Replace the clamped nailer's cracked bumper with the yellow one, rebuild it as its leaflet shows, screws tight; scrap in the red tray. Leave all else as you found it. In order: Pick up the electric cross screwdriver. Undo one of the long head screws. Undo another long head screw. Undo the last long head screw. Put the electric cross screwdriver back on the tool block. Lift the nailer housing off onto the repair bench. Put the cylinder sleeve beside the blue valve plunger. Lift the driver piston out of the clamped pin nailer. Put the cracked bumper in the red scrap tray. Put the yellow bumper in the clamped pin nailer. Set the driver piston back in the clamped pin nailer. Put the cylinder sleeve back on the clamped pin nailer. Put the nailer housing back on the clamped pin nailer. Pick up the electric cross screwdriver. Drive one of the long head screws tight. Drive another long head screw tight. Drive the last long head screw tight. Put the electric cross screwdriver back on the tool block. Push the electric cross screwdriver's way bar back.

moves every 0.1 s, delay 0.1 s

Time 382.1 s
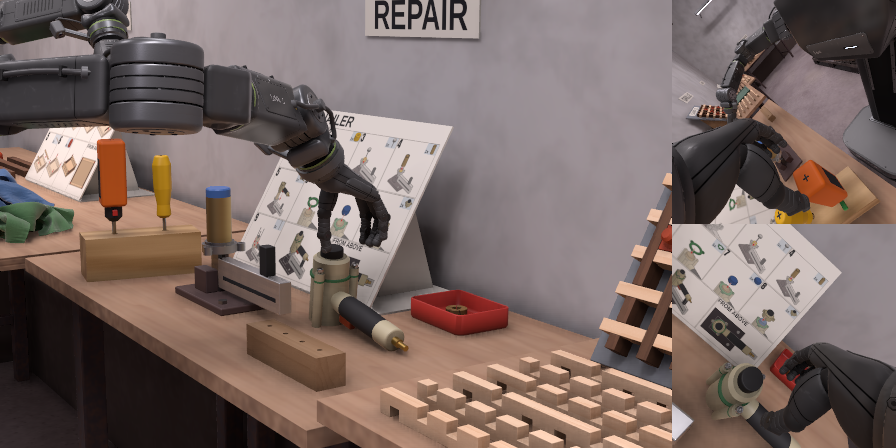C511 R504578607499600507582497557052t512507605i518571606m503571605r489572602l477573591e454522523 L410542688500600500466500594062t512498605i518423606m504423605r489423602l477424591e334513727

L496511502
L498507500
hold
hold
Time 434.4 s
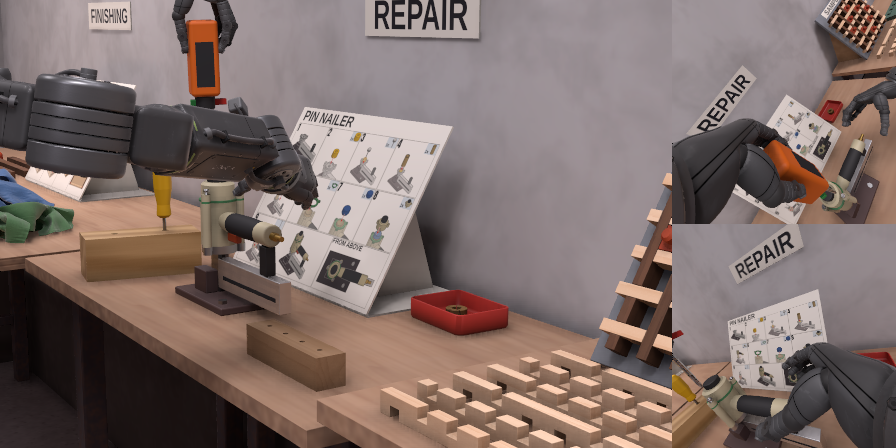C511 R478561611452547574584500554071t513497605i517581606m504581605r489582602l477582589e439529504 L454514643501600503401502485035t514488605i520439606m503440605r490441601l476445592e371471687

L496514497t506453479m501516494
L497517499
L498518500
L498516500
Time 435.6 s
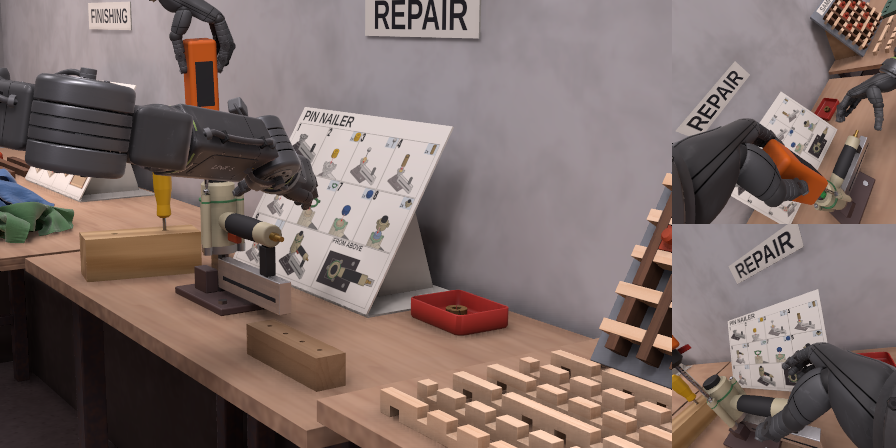C511 R478561611452547574584500554071t513497605i517581606m504581605r489582602l477582589e439529504 L454521642502600502401502486034t518487604i515438605m503441605r490443601l476445592e372473688

hold
Lr501505499
hold
hold
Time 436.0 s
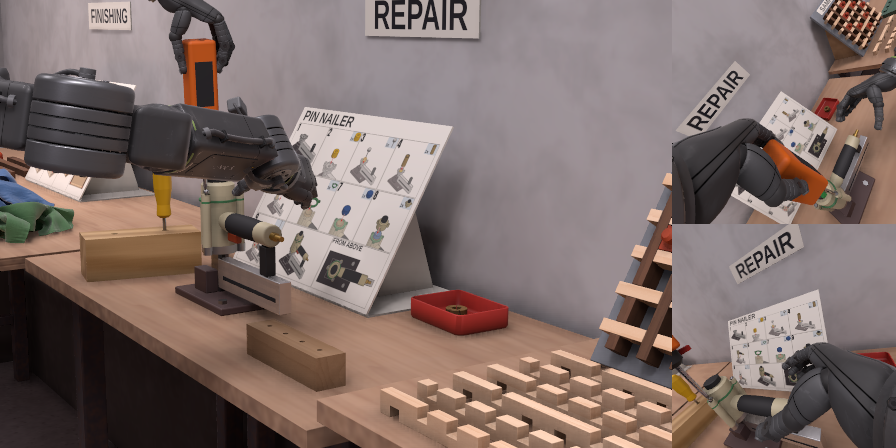C511 R478561611452547574584500554071t513497605i517581606m504581605r489582602l477582589e439529504 L453521642502600503401502486034t518487604i514438605m503441605r489444602l476445592e372473688

hold
L498506501
hold
L499506501500501500500t498454479i503527490r500505498
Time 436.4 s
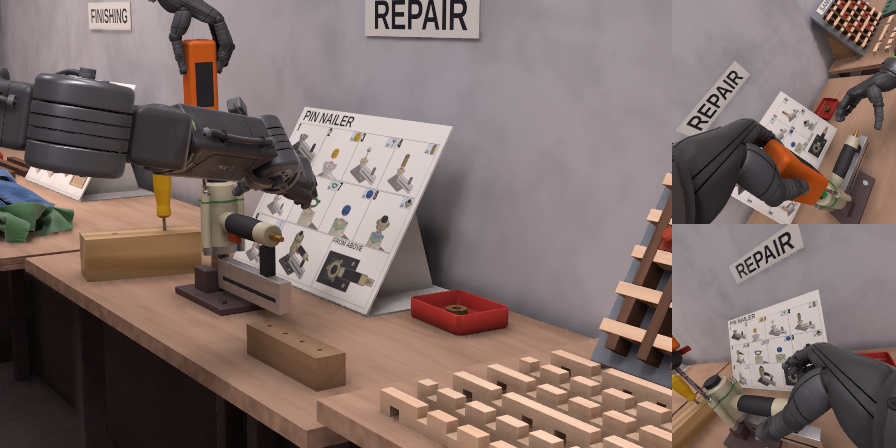C511 R478561611452547574584500554071t513497605i517581606m504581605r489582602l477582589e439529504 L453521642502600503401502486034t518487604i514438605m503441605r490444602l476445592e372473688

hold
hold
Li497526491
hold
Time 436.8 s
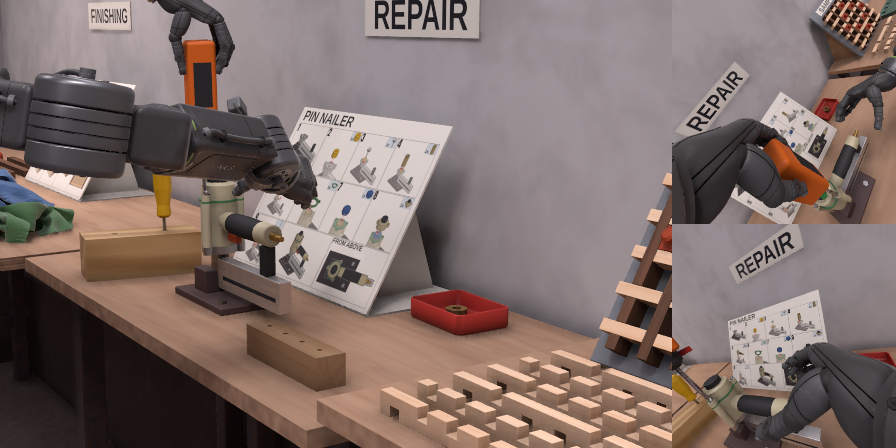C511 R478561611452547574584500554071t513497605i517581606m504581605r489582602l477582589e439529504 L453521642502600503401502487035t515488604i521439605m504441605r489442602l476445592e372473688

hold
L498506500
Lt503453479r501506498
hold
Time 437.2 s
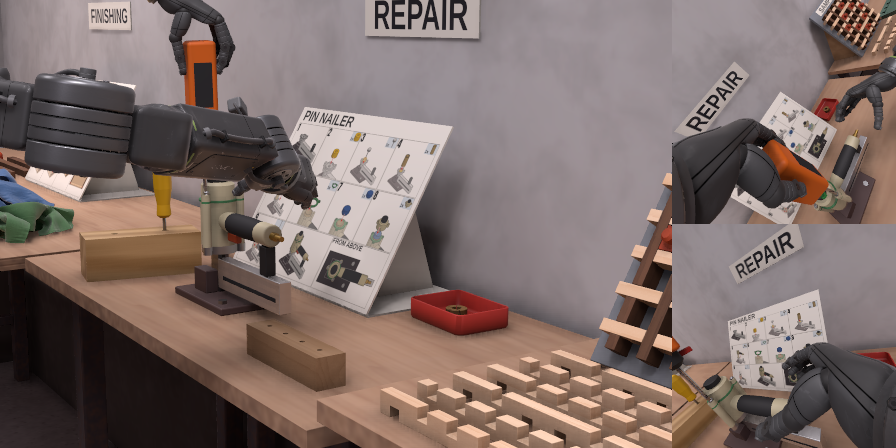C511 R478561611452547574584500554071t513497605i517581606m504581605r489582602l477582589e439529504 L453522642502600502401502487035t515487604i517439605m503441605r489442602l476445592e372473688

L499506501
hold
hold
hold
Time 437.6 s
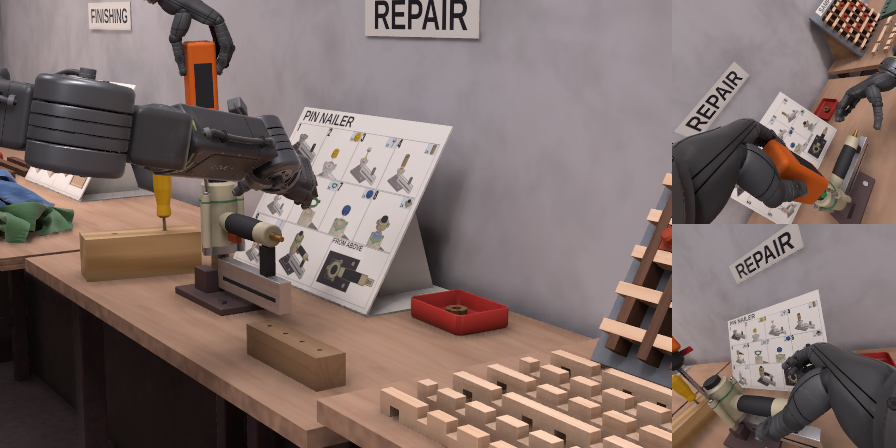C511 R478561611452547574584500554071t513497605i517581606m504581605r489582602l477582589e439529504 L453522642502600502401503487035t516487604i517439605m503441605r489443601l476445592e372473688

hold
L499506501
L499504501500501500500
L498504501
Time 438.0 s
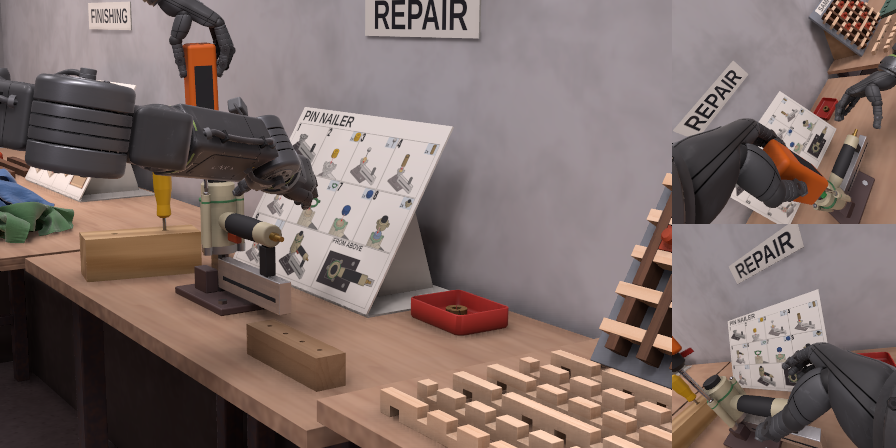C511 R478561611452547574584500554071t513497605i517581606m504581605r489582602l477582589e439529504 L454523642502600502401502487035t516487604i517438605m503441605r490443601l476445592e372474688

hold
L499505500i501528490
hold
L499505499t491455480i502529490r500502500
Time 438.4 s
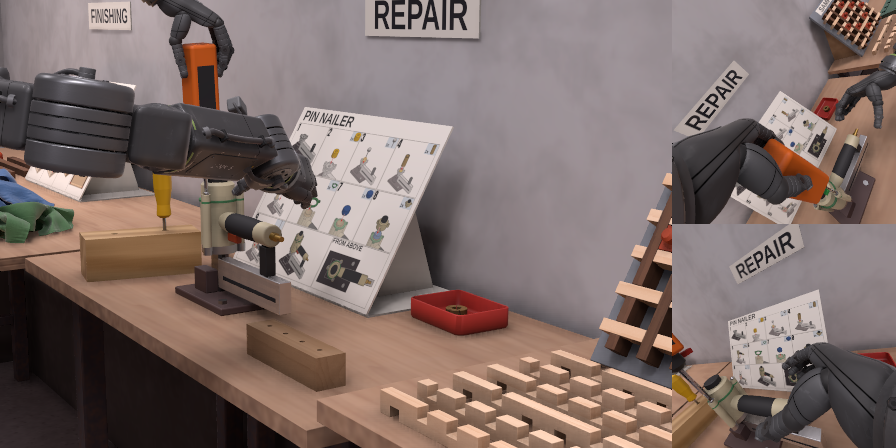C511 R477560611452547574584500554071t513497605i517581606m504581605r489582602l477582589e439529504 L453523642502600502401503487033t525486604i515437605m503443604r490447600l476445592e372474689

Lt488456480i501529490
L499506499
Lt485455480i498527491m501510497r500501500
hold
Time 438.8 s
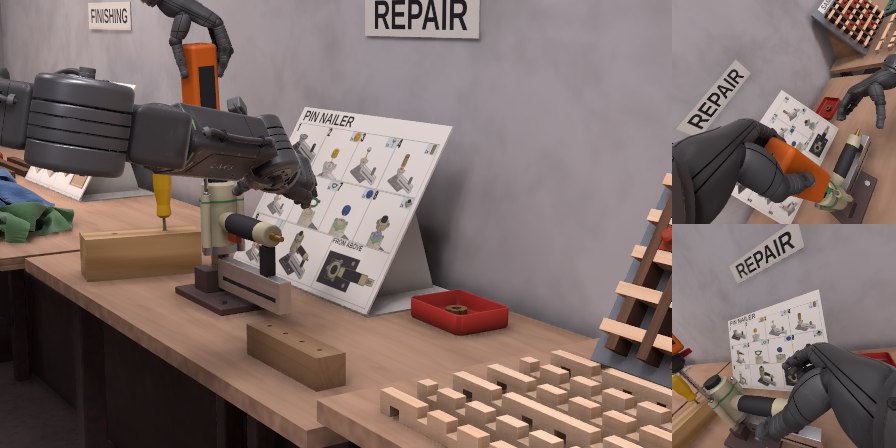C511 R478561611452547574584500554071t513497605i517581606m504581605r489582602l477582589e439529504 L453523642503600503401503485032t528486604i519437606m503444604r490449600l476445592e372473688

L499499500500500500500t484455479i498529490r500502500
hold
L499499501t484455479m501511496
Li502530489m501512495r501504499
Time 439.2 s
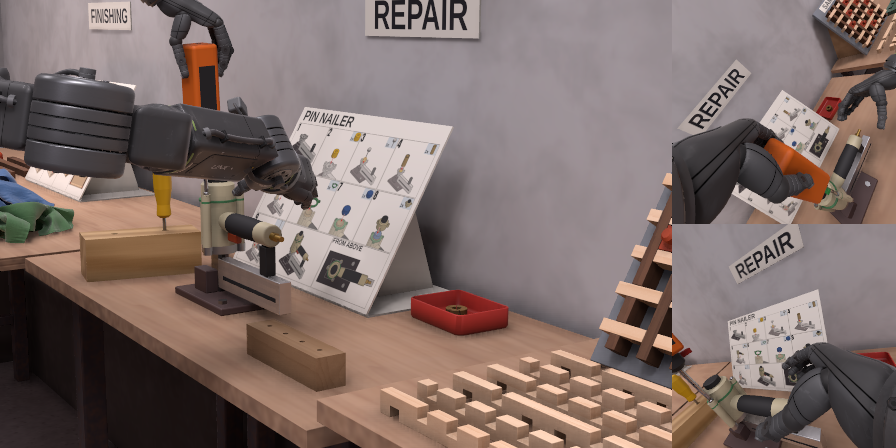C511 R478561611452547574584500554071t513497605i517581606m504581605r489582602l477582589e439529504 L453523642503600503401504484033t525485604i515437605m503443605r490448601l476445592e372473688

hold
L499500501500500500500
L499499500500497500500
L499498500500492500500
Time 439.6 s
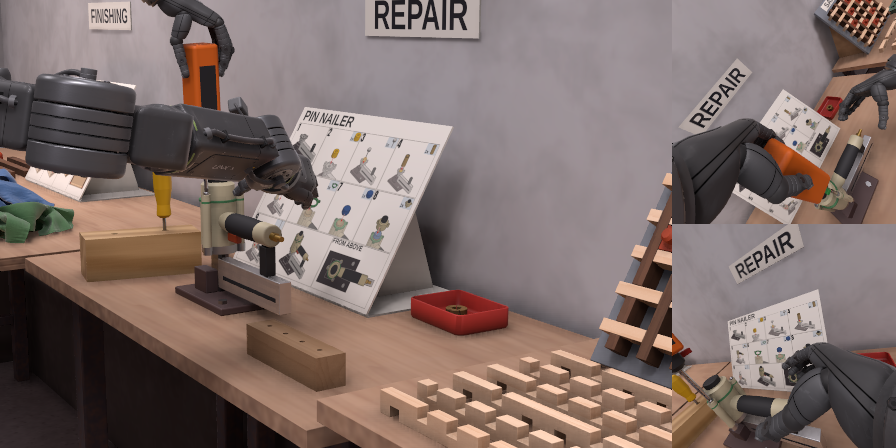C511 R478561611452547574584500554071t513497605i517581606m504581605r489582602l477582589e439529504 L453522642503600503401503483033t525486604i517437606m503443605r490448601l476445592e372473688

L500497500499486500500t486455479i500529490r500505498
L500497501499482500500
L500496501500481500500
L500496501500482499500
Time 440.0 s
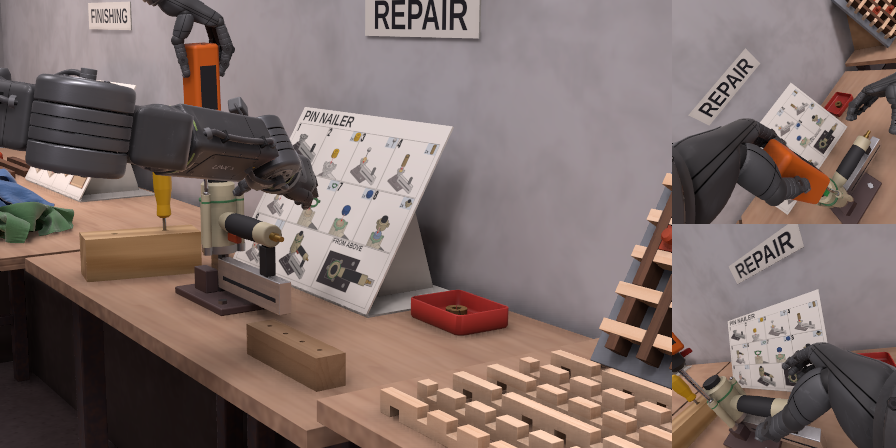C511 R478561611452547574584500554071t513497605i517581606m504581605r489582602l477582589e439529504 L454522642502600503405503469035t519487604i518437606m503441605r489446602l476445592e373471684

L500496501500484499500t492454479i499527491e504493481
L499496501500484499500e503492479
L499497501500484500500i499525492r502511496e502490475
L499496500501485500500e501490474
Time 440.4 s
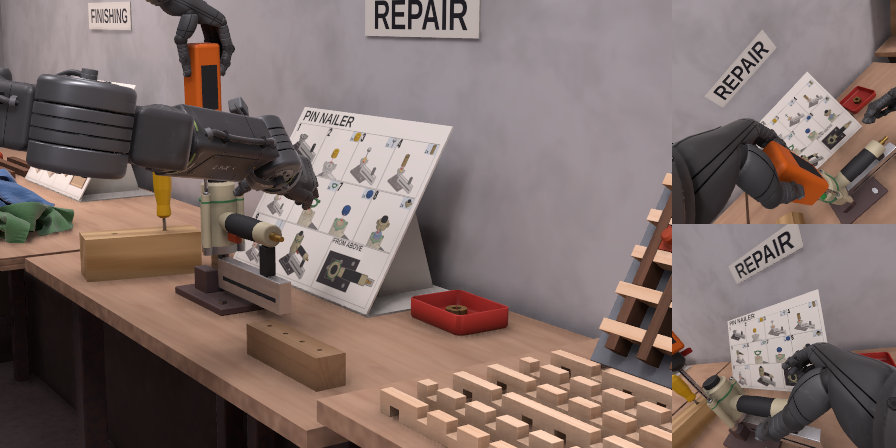C511 R478561611452547574584500554071t513497605i517581606m504581605r489582602l477582589e439529504 L454522643501600503413503451035t511488604i517439606m503440605r489442603l476445592e374469678

L499496500501485500500t502454480i500524492r502512496e503493477
L499495500500487500500e504496482
L498495500500489500500t507453480i499521492r501513496
L498498501500493500500
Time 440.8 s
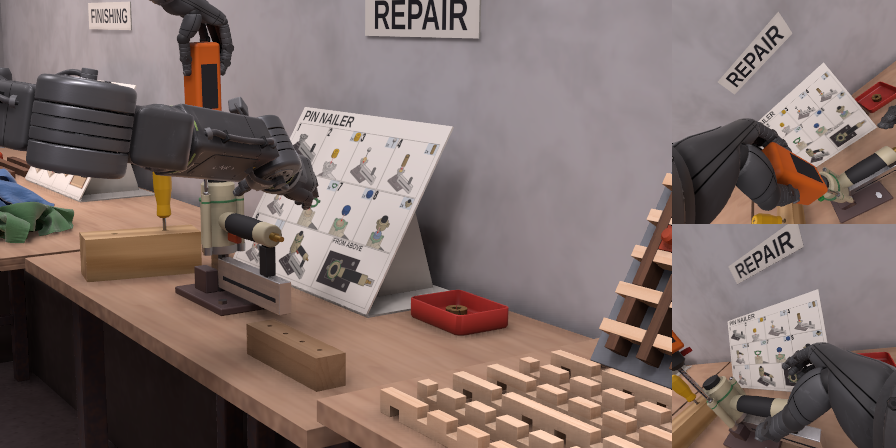C511 R478561611452547574584500554071t513497605i517581606m504581605r489582602l477582589e439529504 L455522643501600504423503437035t505488604i519441606m504440606r490439603l476445592e374466670

Lt511453480i498520493r500513495
L499499501
Lt511453480r500512496
hold
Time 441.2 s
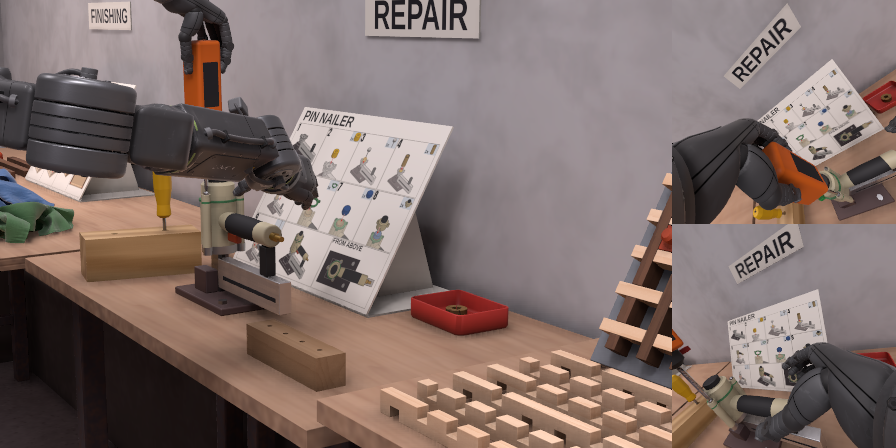C511 R478561611452547574584500554071t513497605i517581606m504581605r489582602l477582589e439529504 L455521643500600504427503432035t508488604i520440606m504440605r490440602l476445592e375466669

Lt510452479r500510497
L498498500500499500500
L498498501500496500500t508452479i497523493e505504499
L498497501500492500500e509507500
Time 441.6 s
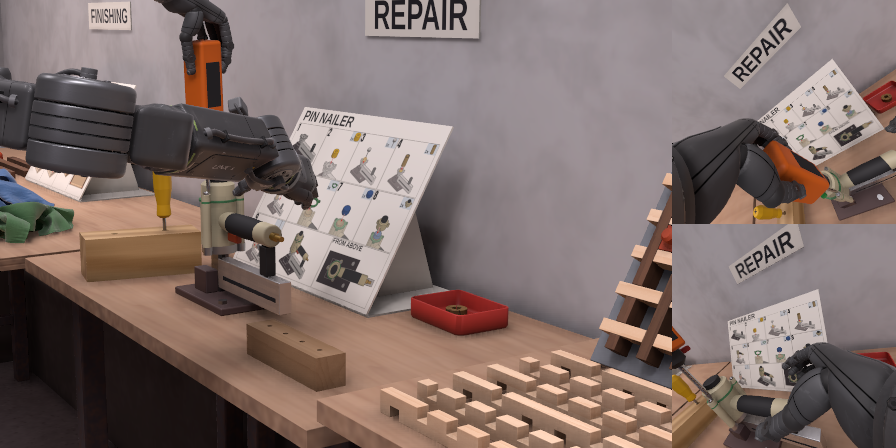C511 R478561611452547574584500554071t513497605i517581606m504581605r489582602l477582589e439529504 L455521643500600504427503432035t514488605i520439606m504440605r489442601l476445592e375466669

L499498501500491500500t504453479i498525492
L499498501500492500500t502454479i499527490r501508497
hold
L498498500
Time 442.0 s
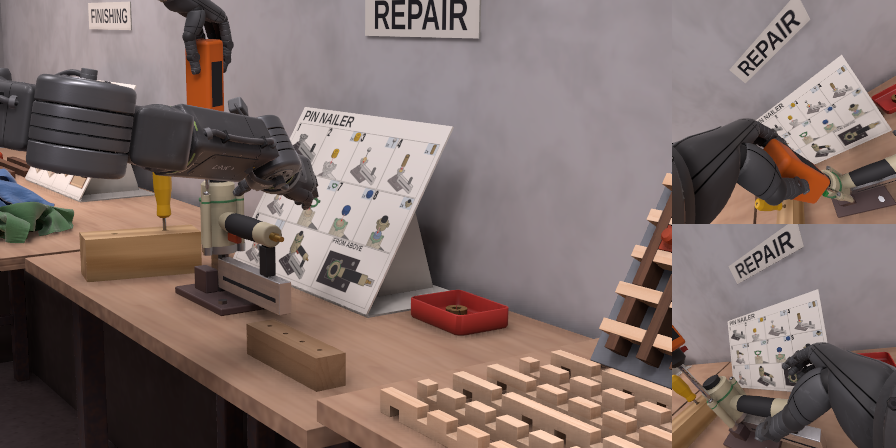C511 R478561611452547574584500554071t513497605i517581606m504581605r489582602l477582589e439529504 L455521643500600504433503426035t519487605i520437606m504440605r489443601l476445592e377468668

hold
hold
L499498501500495500500e502499492
L499497501500492500500e501497485
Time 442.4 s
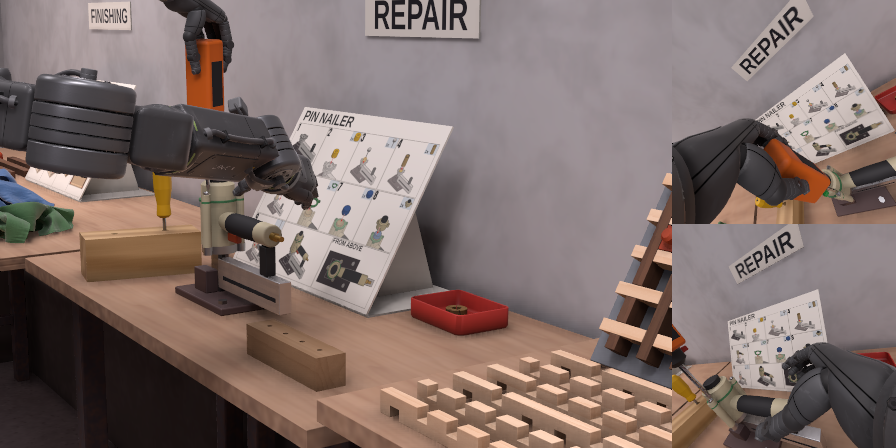C511 R478561611452547574584500554071t513497605i517581606m504581605r489582602l477582589e439529504 L455521643500600504434503424035t519487605i521438606m504441605r490443601l476445592e377468668

L499497500500491500500
L498497500501492499500e500497485
hold
hold
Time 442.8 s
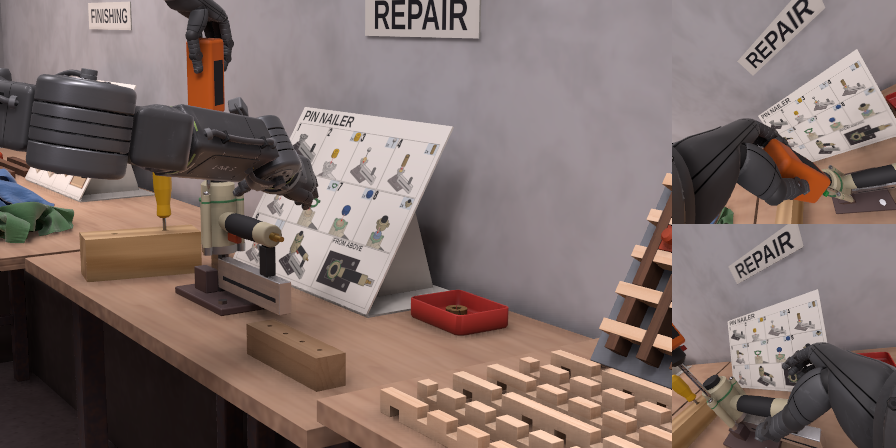C511 R478561611452547574584500554071t513497605i517581606m504581605r489582602l477582589e439529504 L455521643499600504442503419035t519487605i521438606m504441605r490443601l476445592e377467664

hold
hold
hold
L499498500500496500500e501499490
L499497501500492500500e500497482
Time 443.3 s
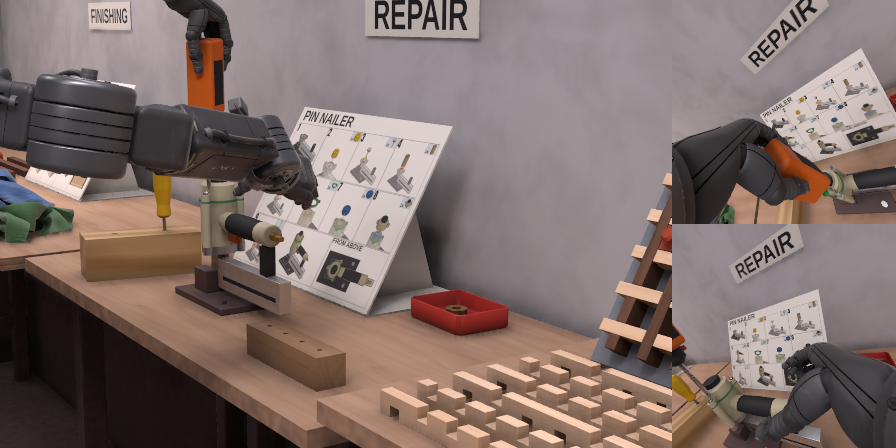C511 R478561611452547574584500554071t513497605i517581606m504581605r489582602l477582589e439529504 L455521643500600505443504418035t519487605i521438606m504441605r490443601l476445592e377466663

L499497501500491500500
L499497501500492500500e501498483
L498498501
hold
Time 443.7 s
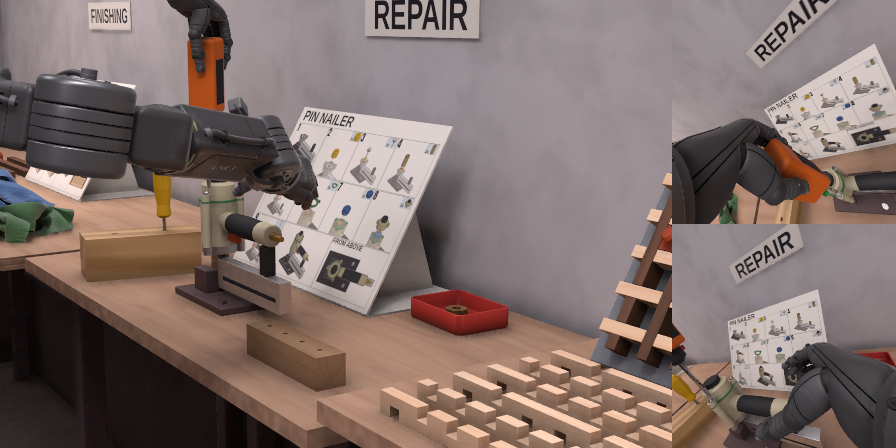C511 R478561611452547574584500554071t513497605i517581606m504581605r489582602l477582589e439529504 L455520643499600504451503413035t519487605i521438606m504441605r490443601l476445592e377465658

hold
hold
hold
R498489506 L498488500e497498493
R498479512 L499479500e494496489
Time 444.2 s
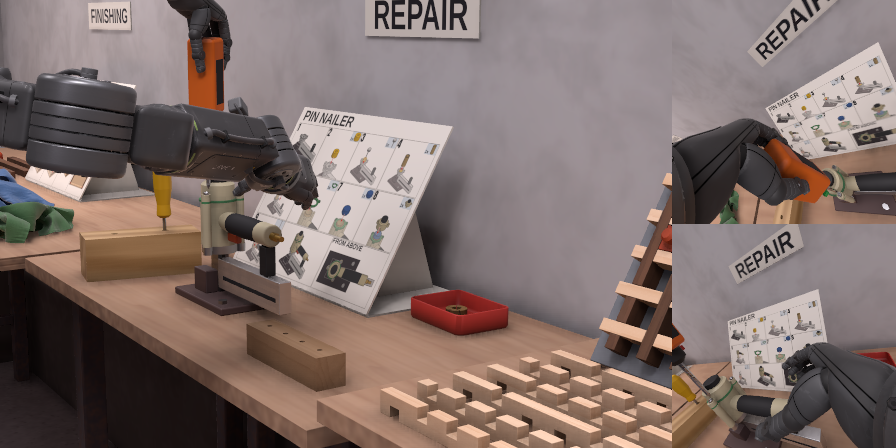C511 R478561611452547574584500554071t513497605i517581606m504581605r489582602l477582589e439529504 L455520644499600504452503412035t519487605i521438606m504441605r490443601l476445592e377465656

R497464522 L500475502499504500500
R496453528 L503479504499508500500
R496448532 L507487509499514500500e501502520
R496448532 L510494512499519500500e504507532
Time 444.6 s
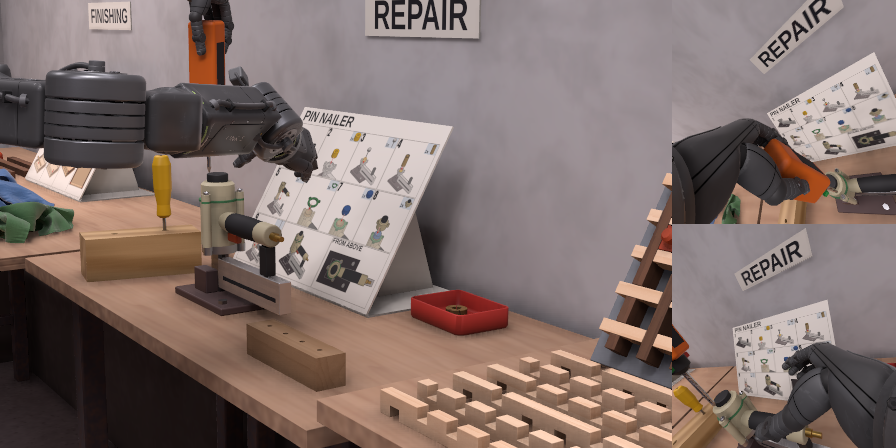C511 R478550618452547574584500555071t513497605i517581606m504581605r489582602l477582589e442527507 L456514644499600504447503415035t519487605i521438606m504441605r490443601l476445592e375464655

R496451530 L512498513498523500500e507512542
R496455527 L513500514498524500500e505512539
R497460523 L512500514498524499500e503511533
R497465520 L512500513498522499500t500454479i496527490r501509497e501510527
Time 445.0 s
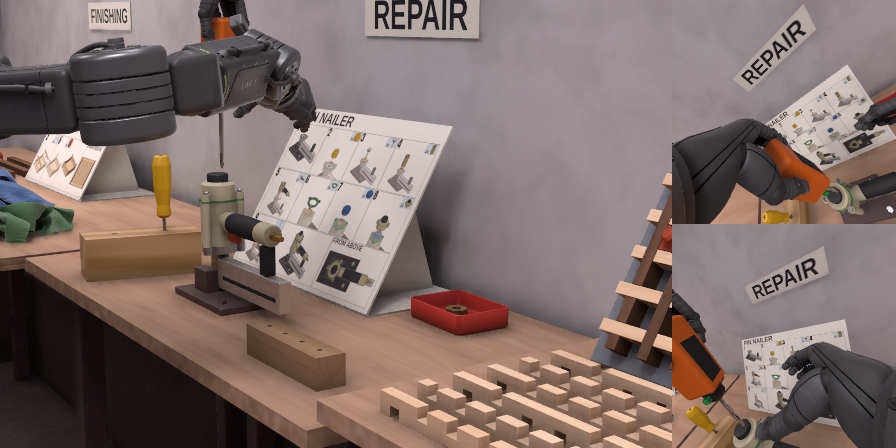C511 R477534627452547574584500555071t513497605i517581606m504581605r489582602l477582589e447522513 L461513648499600502428501430035t519487605i521438606m504441605r490443601l476445592e376466666

R497471516 L510500510498520499500e501510523
R497476514 L508500509498517500500e502509520
R497482511 L506500507499513500500
R497487508 L503499505499509500500
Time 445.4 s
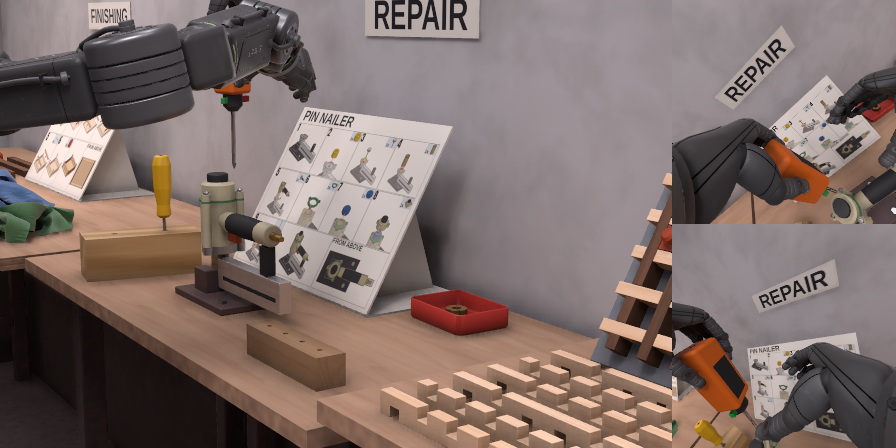C511 R477525632452547574584500555071t513497605i517581606m504581605r489582602l477582589e451518518 L465514651500600500415500448035t520487605i516438606m504441605r490445601l476445592e376469674

R498491505 L501498503
hold
Lt498454479i501527491m501514494
hold
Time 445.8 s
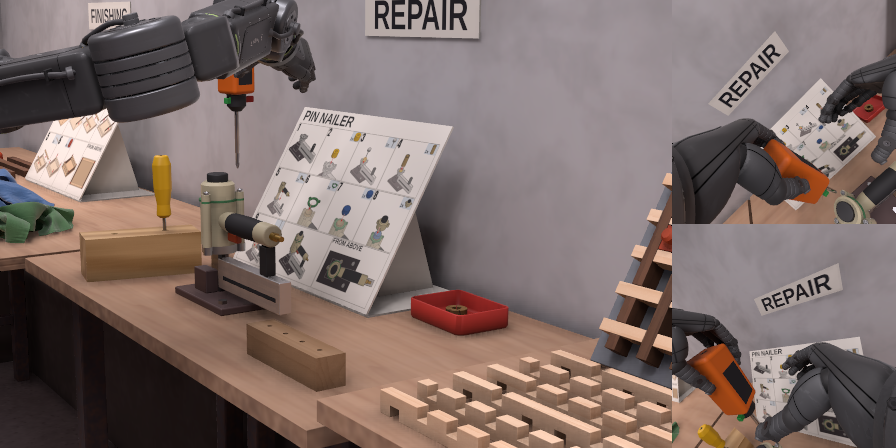C511 R477523634452547574584500555071t513497605i517581606m504581605r489582602l477582589e452516519 L466514652500600500412500453034t520487605i516438606m504441605r490445601l476445592e377470677

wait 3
L498499500
hold
hold
R495504507500498500500
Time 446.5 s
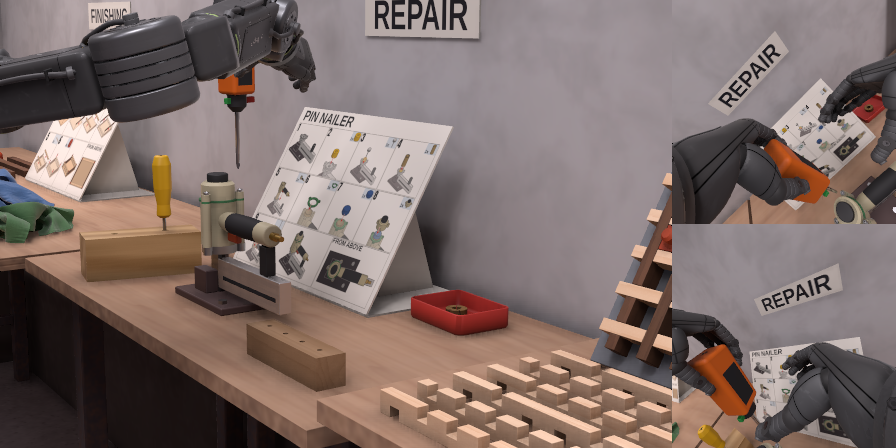C511 R477523634452547574584500554071t513497605i517581606m504581605r489582602l477582589e452516520 L466514652500600500412500453035t519487605i519438606m504441605r491444601l476445592e377470677

R491509515500495500500
R485517526500491500500
R480523534500488500500 Lt497454480m500514495
R477525537500489500500e516501531
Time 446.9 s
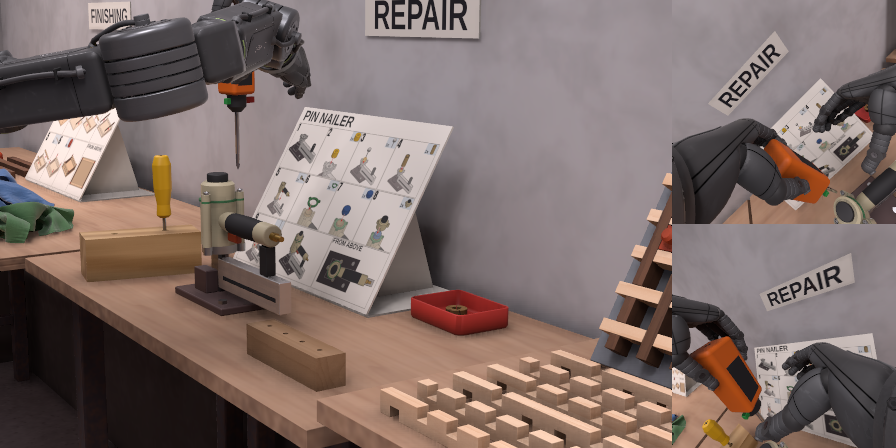C511 R474526639447547571580500560071t513497605i517581606m504581605r489582602l477582589e454517522 L466514652500600500412500453035t519487605i519438606m504441605r491444601l476445592e377470677

R476523534500492500500e514500530
R478518526
R482513518
R487507509
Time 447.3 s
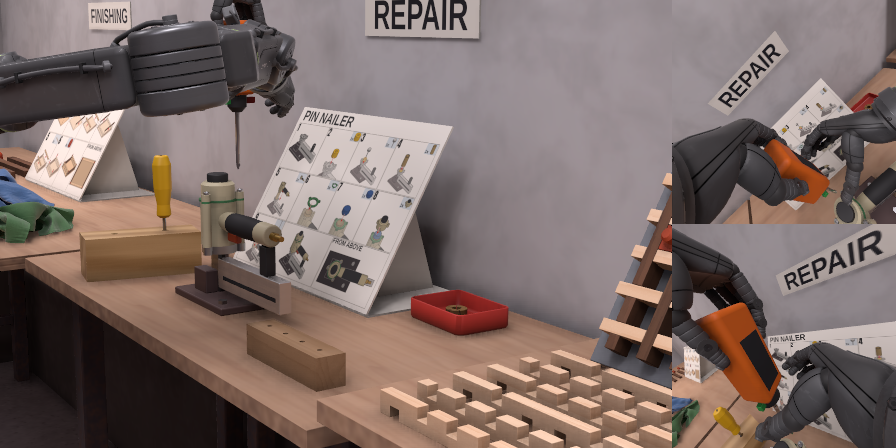C511 R468534650441547566575500567071t513497605i517581606m504581605r489582602l477582589e458517531 L466514652500600500412500453035t518487605i519438606m504441605r490444601l476445592e377470677

R491503502 L498498500
R490500496
R488499492
R487499490
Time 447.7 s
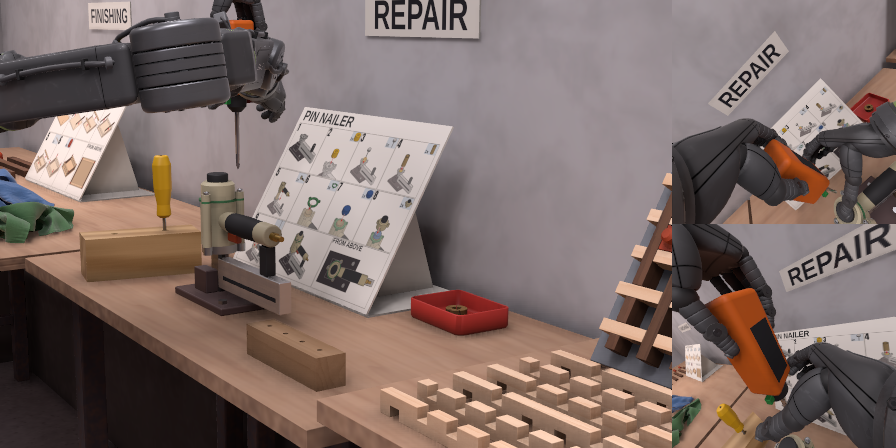C511 R465535650441546566575500566071t513497605i517581606m504581605r489582602l477582589e459516532 L466514652500600500412500453035t518487605i519438606m504441605r490444601l476445592e377470677

R487499490
R489499493i500497500
Ri500496500
hold
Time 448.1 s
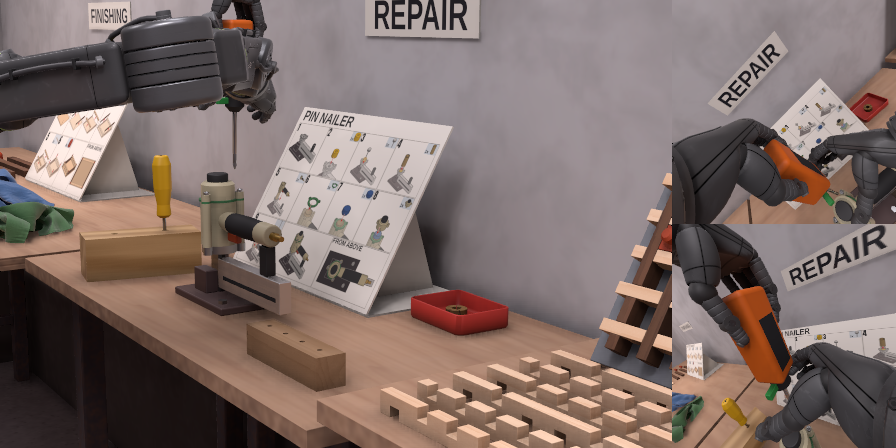C511 R462535647441546566575500566073t513497605i517585605m504581605r489582602l477582589e457516529 L465514652499600500412499453035t517488605i519439606m504441605r490443601l476445592e377470677

R499498499i501494501 Lt501453479i498525491
R508495499
R518490496i501493502 L498498501501501499500
R529483488500500499500 L494494503501504499500
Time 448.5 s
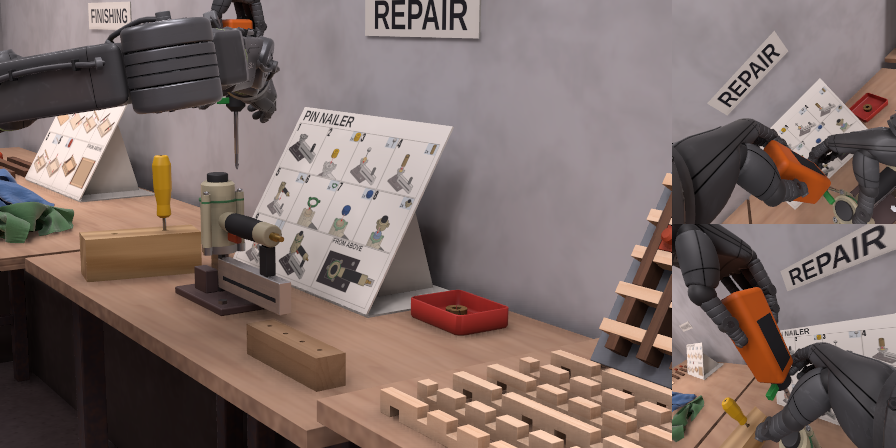C511 R463535647441547566575500567072t513497605i518583605m504581605r489582602l477582589e457516529 L466514652499600499412499453035t516488605i519439606m504441605r490443601l476445592e377470677

R534478479i500497501 L489490506500508499500
R525475469500504499500i500502500 L480490512500514500500
R511475464500507500500i500503499 L471493517500519500500
R495480464500510500500 L467498520500523500500t502453479r500510496
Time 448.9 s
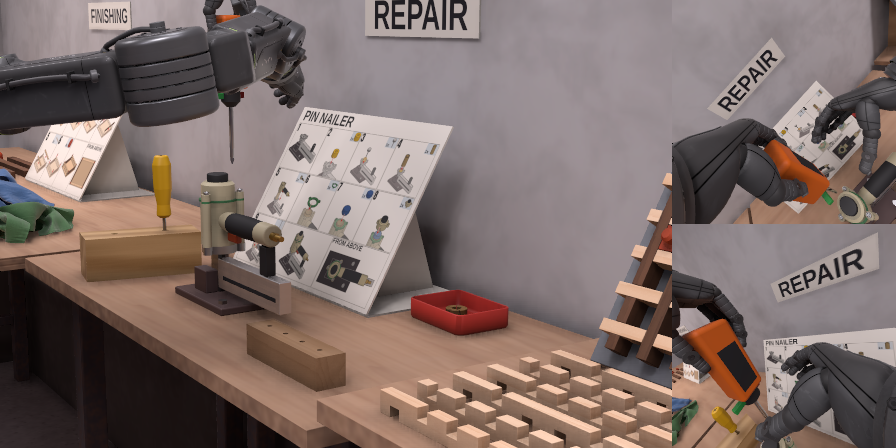C511 R473528640443547567576500565070t513497605i518579606m504581605r489582602l477582589e456518526 L462512654500600500407500462035t516488605i519439606m504441605r490443601l476445592e374470681

R486485469500510500500 L466502520500524500500
R484490477500509500500 L468504519500525500500e472515541
R487493484500506500500 L470506518500525500500e473518538
R491496491500504500500e492498490 L472507517500526500500e475521536
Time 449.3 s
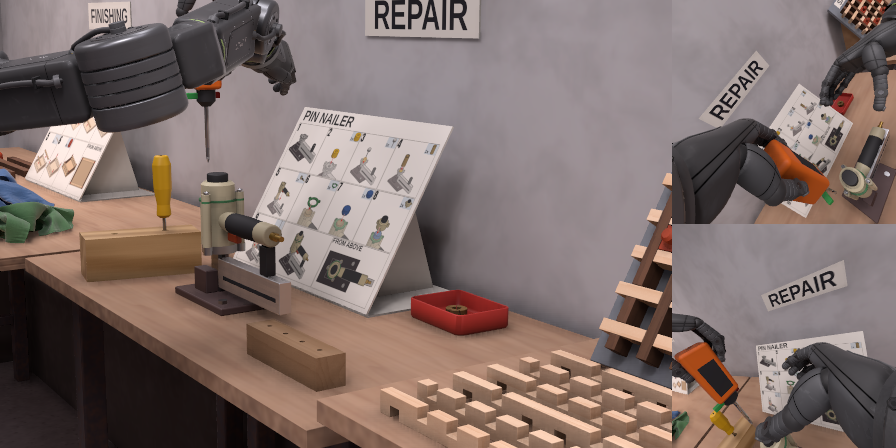C511 R470523630450547573583500556071t513497605i518581605m504581605r489582602l477582589e449518516 L452513661500600500401501488035t517488605i519439606m504441605r490444601l476445592e364473695

L472508517500526501500e478524534
L473508517500526501500e480526532
L473508516499526501500e482527529
L474508515499525500500
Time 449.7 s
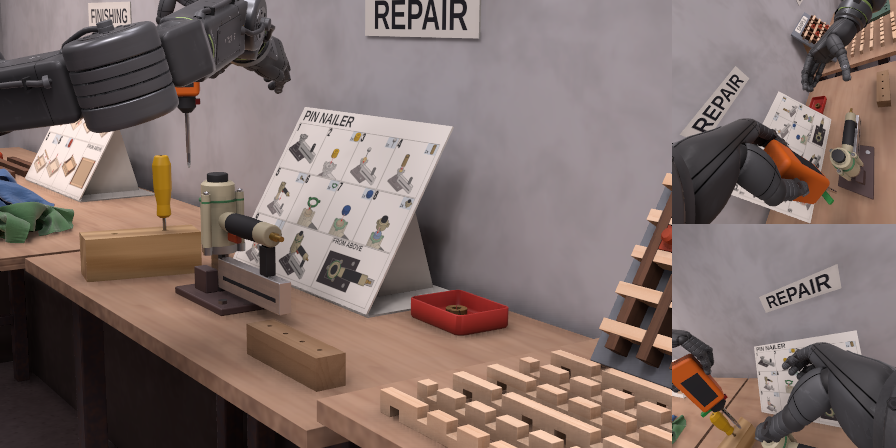C511 R468523629452547574584500554071t513497605i518581605m504581605r489582602l477582589e447518513 L444516666500600500401500517035t517488605i519439606m504441605r490444601l476445592e356480706

L475509514500525500500
L475509514500525500500
L476510514500526501500
L476510515500526501500
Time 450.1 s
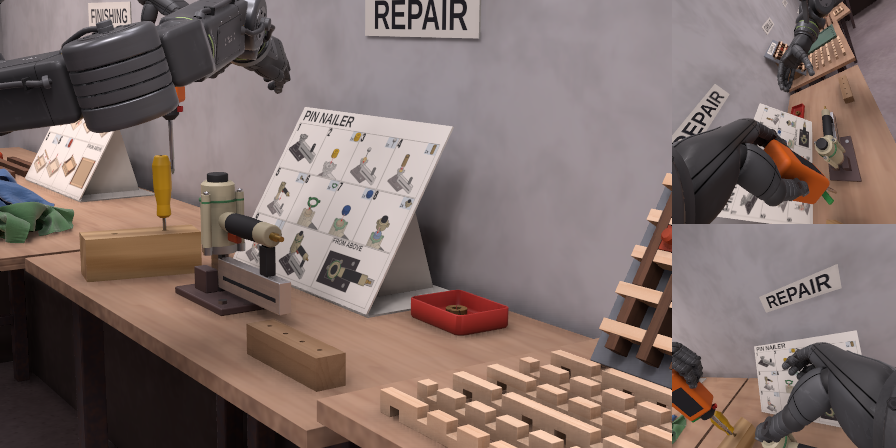C511 R468523629452547574584500554071t513497605i518581605m504581605r489582602l477582589e447518513 L436519671501600500410501544035t517488605i519439606m504441605r490444601l476445592e351488715

L476510514500526501500
L476511514500526501500e490521512
L475511514500526501500
L475512514500526501500
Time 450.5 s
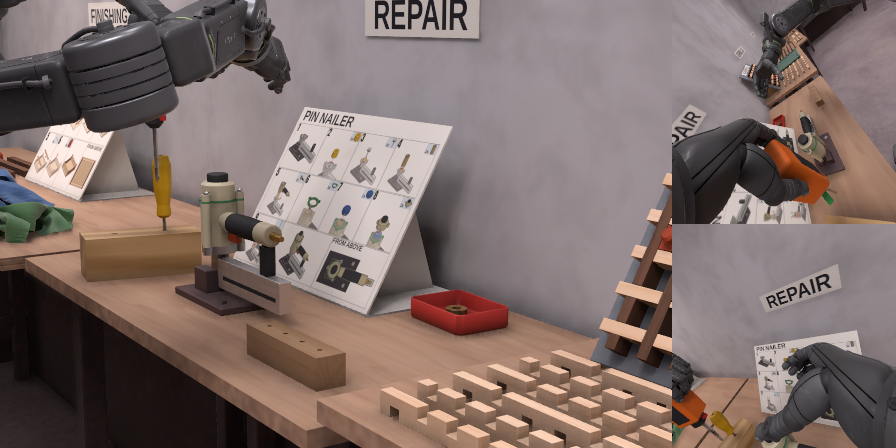C511 R468523629452547574584500554071t513497605i518581605m504581605r489582602l477582589e447518513 L429523676501600500426500567035t517488605i519439606m504441605r490444601l476445592e347497720

L475512514500526501500
L475513514499525501500
L475514515499525501500
L476515514500524501500t502453479e491511505
